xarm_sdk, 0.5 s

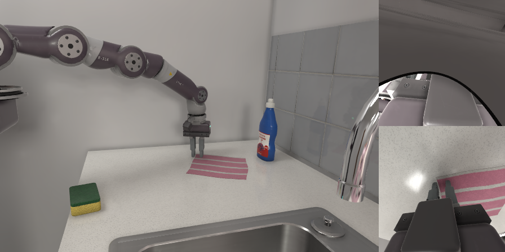R 261 -736 13, 3 -6 -100, -45 -89 4, 20. L 349 -25 289, 0 0 -100, 0 -100 0, 94. Camera -615 -453 347, 93 -27 -24, -27 -96 2
right.set_servo_cartesian([261.2, -736.3, 13.4, 177.8, -3.1, -26.8])
right.set_gripper_position(179)
left.set_servo_cartesian([349.0, -24.9, 288.8, -179.9, 0.1, 0.0])
left.set_gripper_position(850)

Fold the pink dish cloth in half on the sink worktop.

right.set_servo_cartesian([260.0, -737.7, 7.0, 177.4, -3.1, -26.8])
right.set_gripper_position(78)
left.set_servo_cartesian([349.4, -26.4, 288.8, -179.9, 0.1, 0.0])
